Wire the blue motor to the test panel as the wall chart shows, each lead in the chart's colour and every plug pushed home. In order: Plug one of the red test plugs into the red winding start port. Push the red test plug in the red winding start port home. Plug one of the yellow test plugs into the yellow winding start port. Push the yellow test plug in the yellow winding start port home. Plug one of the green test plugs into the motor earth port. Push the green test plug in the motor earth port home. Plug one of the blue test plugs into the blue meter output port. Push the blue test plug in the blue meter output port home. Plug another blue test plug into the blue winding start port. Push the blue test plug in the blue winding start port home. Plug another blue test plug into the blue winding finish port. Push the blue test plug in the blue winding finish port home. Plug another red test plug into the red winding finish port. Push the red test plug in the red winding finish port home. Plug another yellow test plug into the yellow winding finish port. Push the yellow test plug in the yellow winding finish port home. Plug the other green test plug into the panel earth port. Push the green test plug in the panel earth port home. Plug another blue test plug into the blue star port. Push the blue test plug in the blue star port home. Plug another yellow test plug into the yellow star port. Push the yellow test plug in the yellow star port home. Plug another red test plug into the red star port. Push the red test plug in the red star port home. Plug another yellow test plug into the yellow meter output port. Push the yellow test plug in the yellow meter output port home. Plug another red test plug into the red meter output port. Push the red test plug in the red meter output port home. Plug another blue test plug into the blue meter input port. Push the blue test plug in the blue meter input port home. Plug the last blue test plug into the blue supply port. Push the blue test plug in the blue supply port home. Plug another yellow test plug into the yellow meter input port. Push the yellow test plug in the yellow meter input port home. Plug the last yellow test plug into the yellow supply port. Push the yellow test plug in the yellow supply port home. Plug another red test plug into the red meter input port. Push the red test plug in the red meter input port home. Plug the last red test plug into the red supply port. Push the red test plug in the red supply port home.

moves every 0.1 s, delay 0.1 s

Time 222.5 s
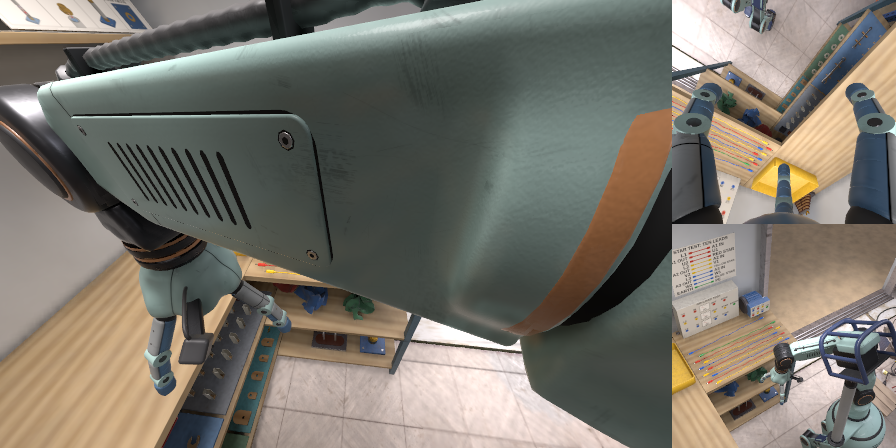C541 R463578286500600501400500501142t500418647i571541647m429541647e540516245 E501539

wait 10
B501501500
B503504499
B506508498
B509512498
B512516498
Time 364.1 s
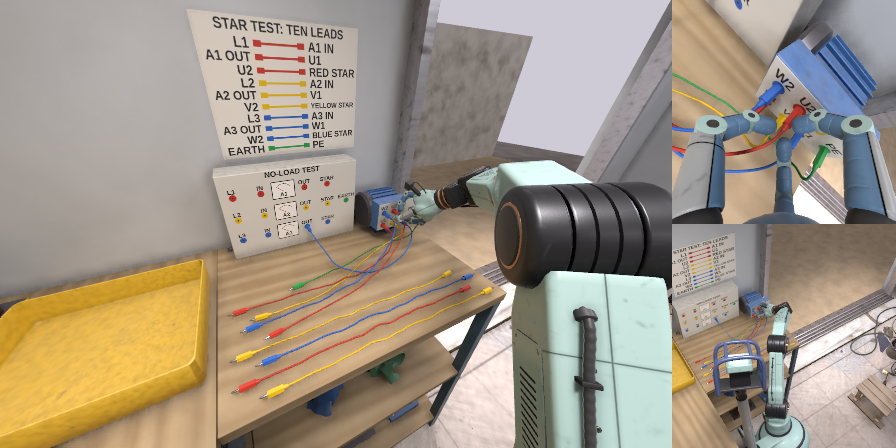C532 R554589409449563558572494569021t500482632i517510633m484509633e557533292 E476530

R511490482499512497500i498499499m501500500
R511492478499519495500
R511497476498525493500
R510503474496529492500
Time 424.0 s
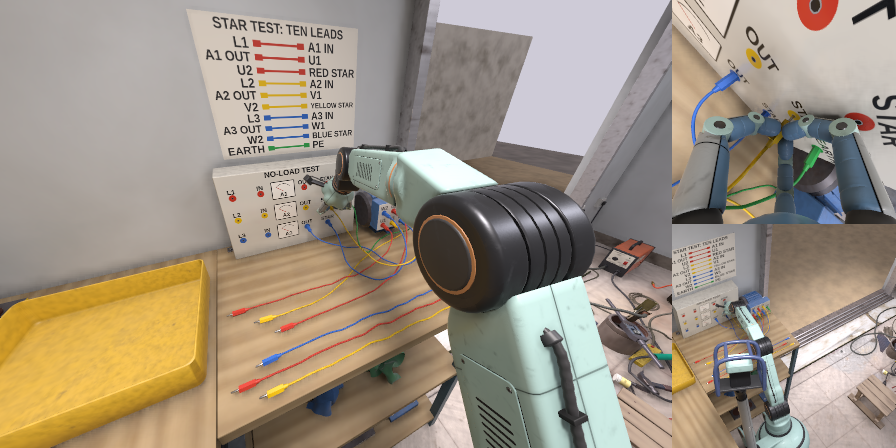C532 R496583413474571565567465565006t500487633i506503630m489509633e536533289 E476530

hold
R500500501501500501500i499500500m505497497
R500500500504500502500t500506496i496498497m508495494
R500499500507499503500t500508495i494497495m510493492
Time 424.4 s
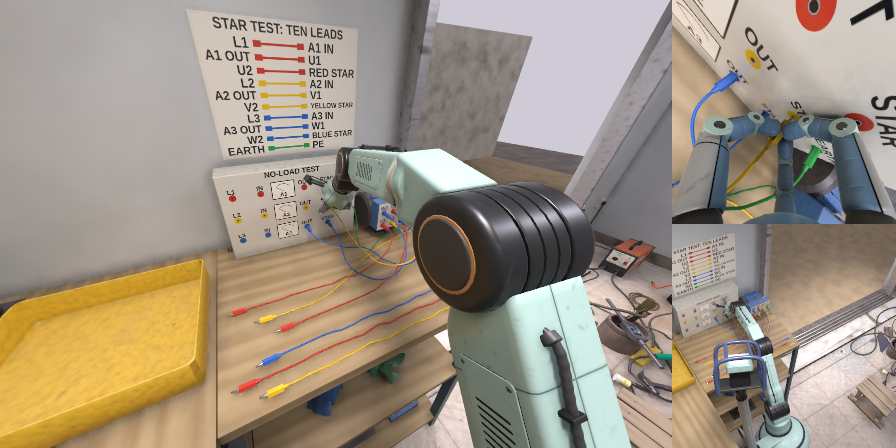C532 R496583414474571566567465565006t500487633i506503630m489508633e536533289 E476530

R499499501507498503500
R499499502506498502500i496497497m511493492
R499499504504499501500t500508494
R498499504t500509493i496497498m513492490
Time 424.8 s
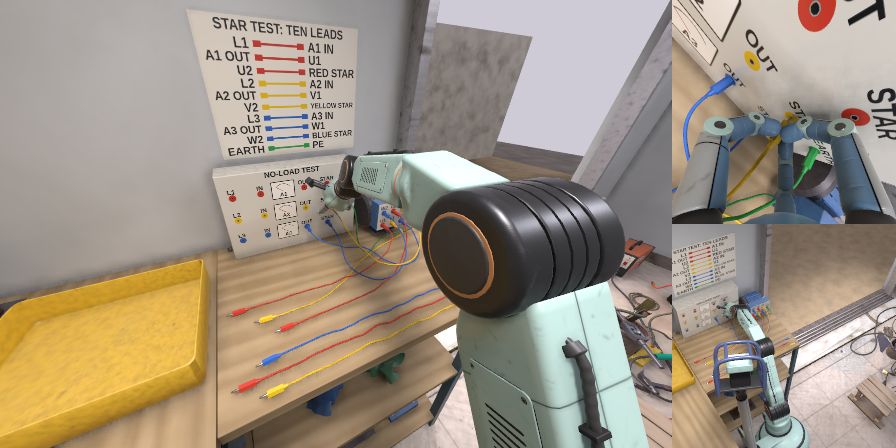C532 R496582414470563571567461563004t500488633i503502628m489509633e537530286 E476530

Rt500510492i495497497m514491489
Rt500511492i495497497m515490488
hold
R499500501i495497498
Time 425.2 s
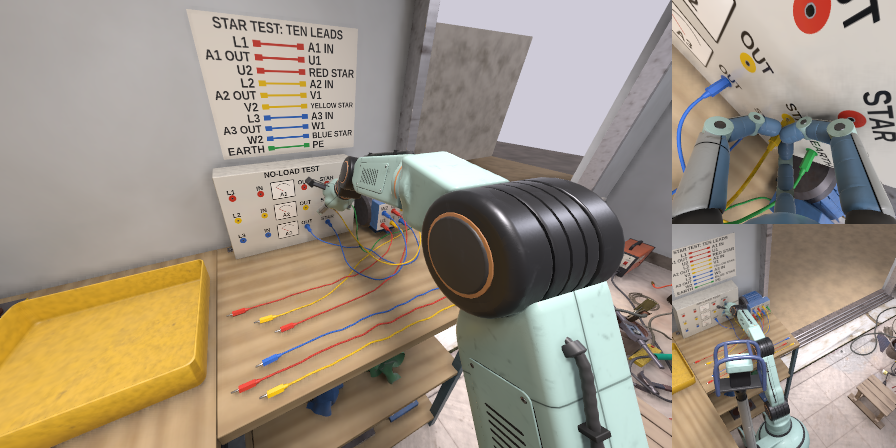C532 R496582415470562572568461562004t500488633i503502627m489509633e537531286 E476530

Rt500508494i496497498m511492491
R499500500t500503498i499499499m504497497
Rt500499500i501501500m499501500
R500500499t500497500i503502500m497502500
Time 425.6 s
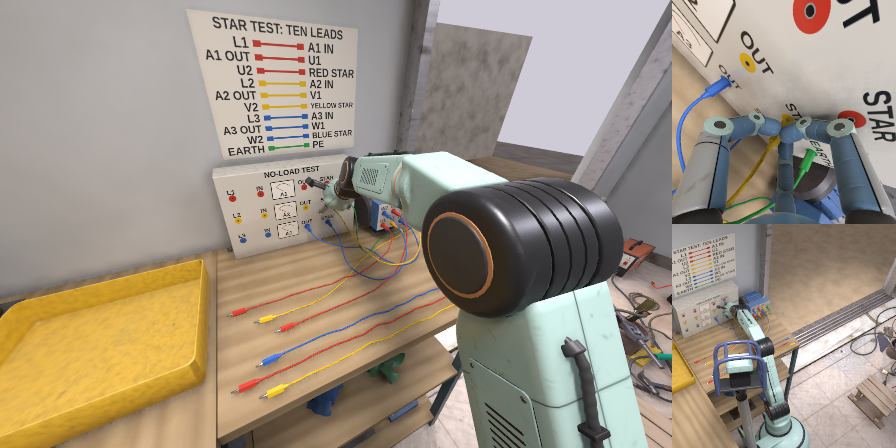C532 R496582415470562572568460562004t500487633i503502627m489509633e537531286 E476530

R501500497t500494500i505503501m495503500
R502501495498499499500i509505503m495501500
R503502493497498499500t500497500i509505504m498499500
R504503493497498499500i507504504
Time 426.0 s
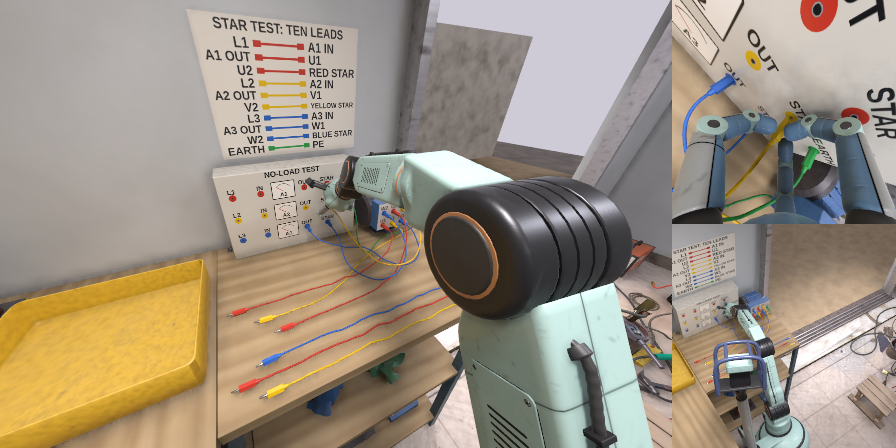C532 R496582413469564571567461564016t500482633i509506629m484511633e537530286 E476530

R504503493497498498500i505502503
R502502496
Rt500501500
hold
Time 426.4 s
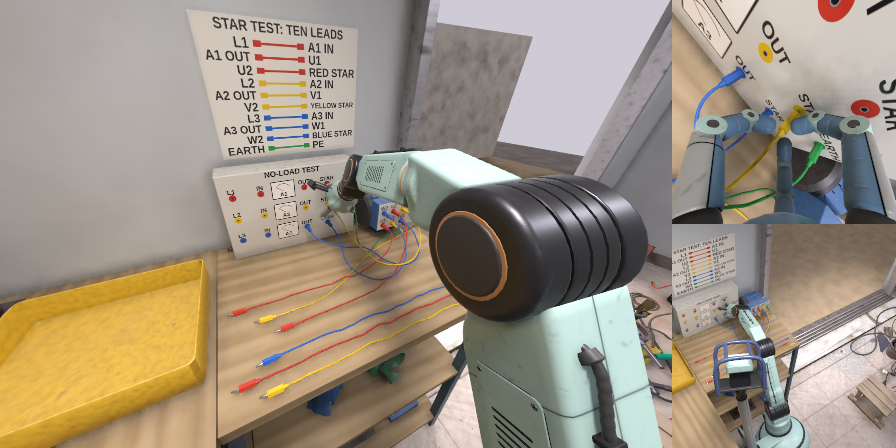C532 R497583411469566568565462566019t500482633i515508632m484509633e538529285 E476530

hold
Rt500506499i496498500m505497499
hold
Rt500505500i496498500
Rt500504500i496498500m504497500
Rt500504500i496498500m504497500
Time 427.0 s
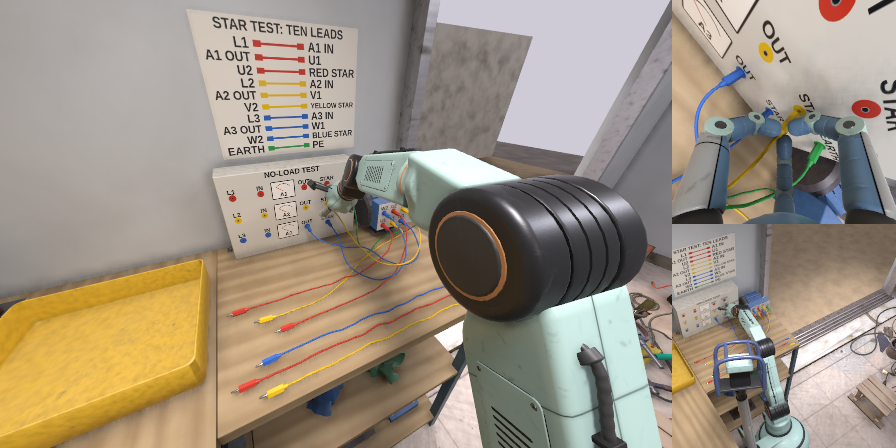C532 R497583411469566568565462566009t500488632i511507632m489507632e538529285 E476530

Rt500499500i496498500m499500500
R500500500t500502499i498499499m502498498
Rt500505496i494497495m507496494
Rt500508494i493495493m510494492
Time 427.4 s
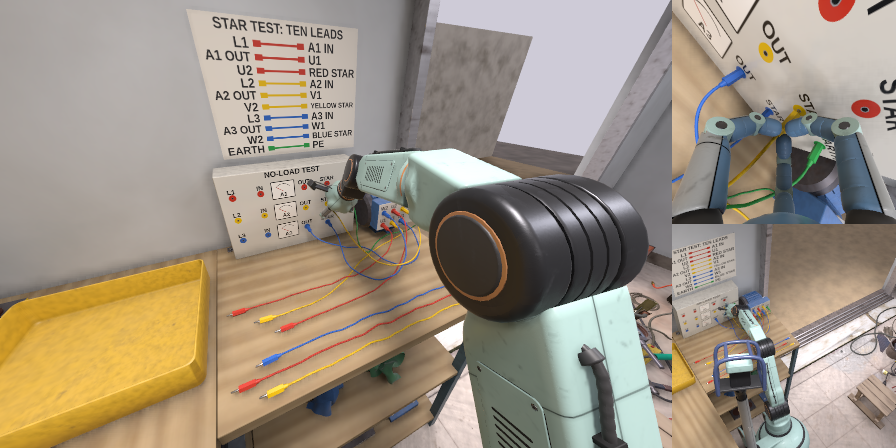C532 R497583411469566568565462566007t500488633i509505633m489506633e538529285 E476530

Rt500507495i494496495
R499500501t500507495i496497498
R499500503i496498498m508495495
R498500506t500506496m509494494
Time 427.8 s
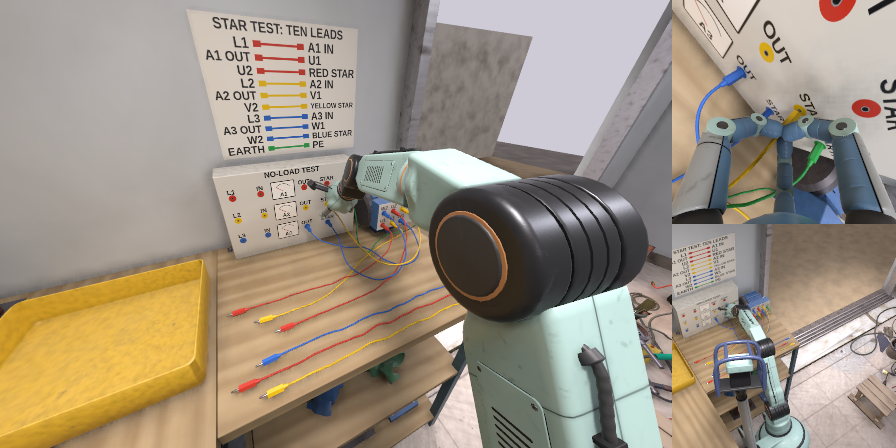C532 R497583411469566568564462566002t500490632i505503629m491506632e538529285 E476530

R496500508t500507496i495497497
R495500509500500500500m510493493
R495501510t500508495i494497496m511493492
R496502509t500509495i494496495m512493492
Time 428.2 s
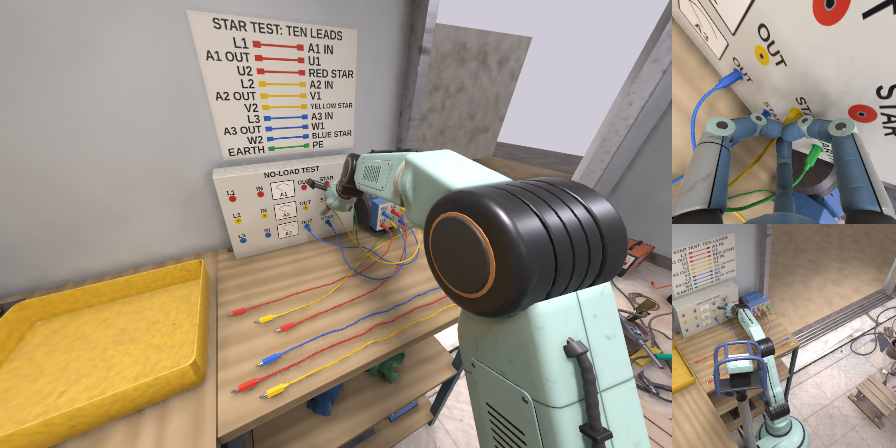C532 R496583413469567568564462566002t500490632i504503629m490506632e537531287 E476530

hold
hold
R497502506t500509495m512493492
R498502505t500505496i497499497m508495494
R499502502t500498499i505503501m500500498
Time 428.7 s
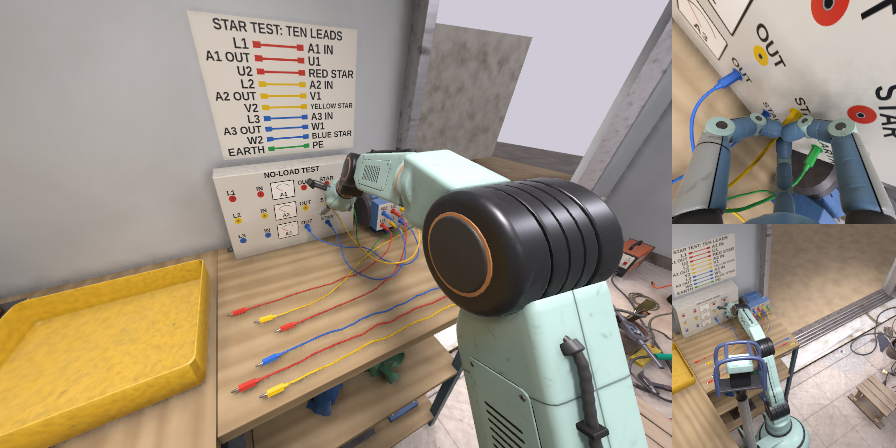C532 R496583413469567568564462566002t500490632i504503629m490506632e537531287 E476530

R500502500t500493501i510506504m495503501
R501501497t500492502i510506505m494503502
R502499494i511506505m493503502
R503496492t500498501i507504503m497502501
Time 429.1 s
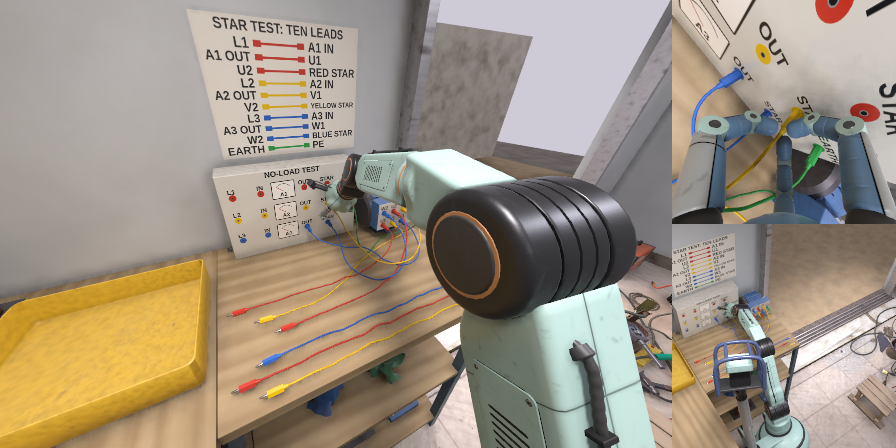C532 R497583411469566568564462566015t500483632i512507632m487508632e538530286 E476530

R505493489500499500500i502501500m499501500
R504491485499495500500
R502489481499489499500
R498494474498481498500
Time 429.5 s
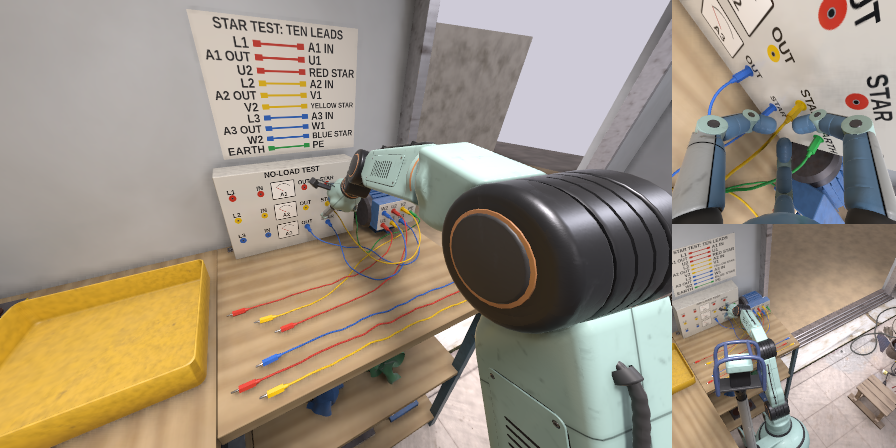C532 R499580406466567566561462570020t500482633i516509633m485509633e539527281 E476530

R493498467497475498500
R490503460497472498500
R488509453497470498500
R486513448498471498500
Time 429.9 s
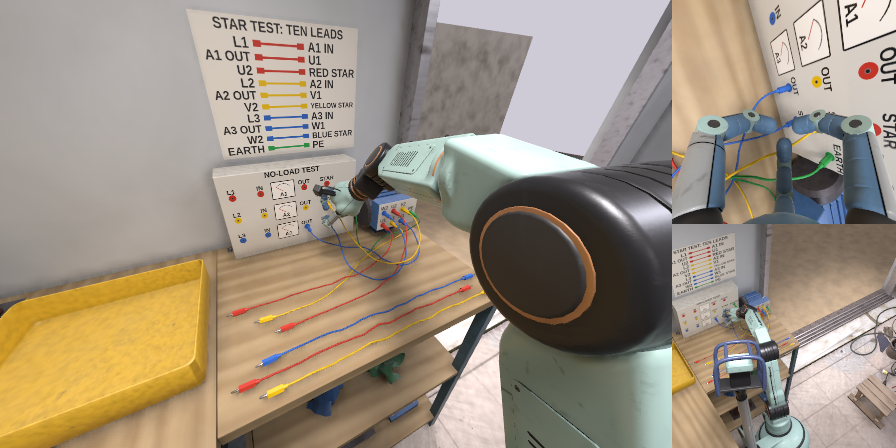C532 R495580390447570547530463588020t500482633i516509632m485509632e541524276 E476530

R486516448498473498500
R486517447498474498500
R486519446498474497500
R486521446498474497500
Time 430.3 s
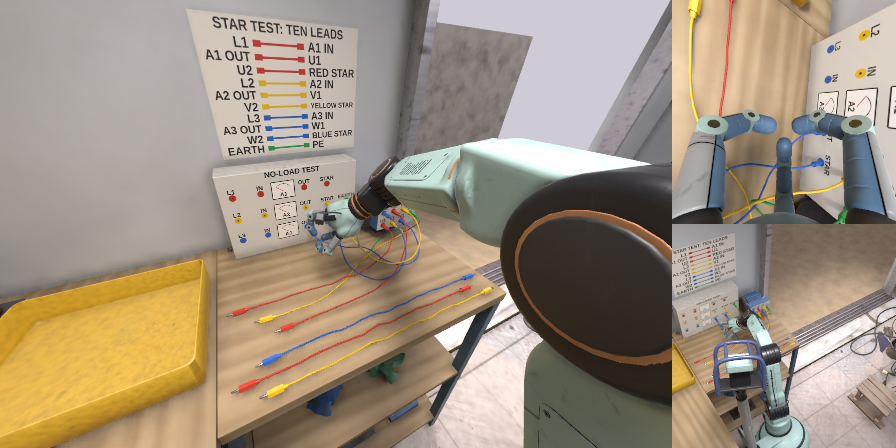C532 R489587366435573523492464593020t500482633i516509632m485509632e542522269 E476530

R487521448498474497500
R488522449498472497500
R488522452499471496500
R490521458499471496500
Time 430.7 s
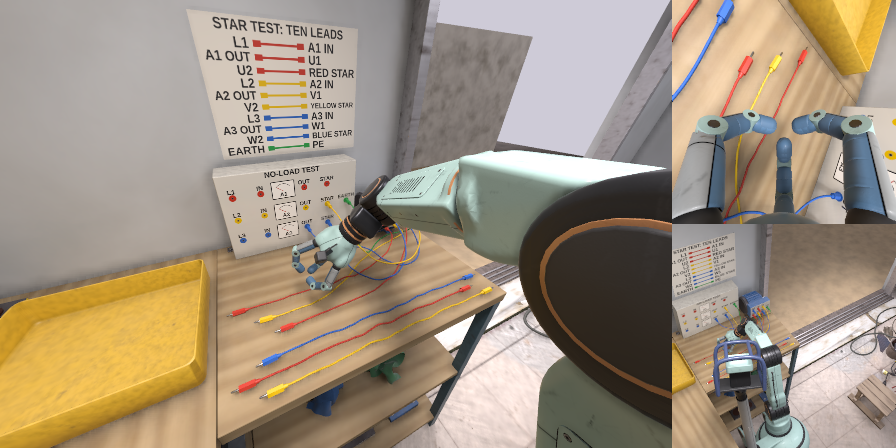C532 R483596343435576496455466582020t500482633i516509632m485509632e542520265 E476530

R492518467500473497500
R495513478500479497500
R497508487499486498500
R499504494499493499500
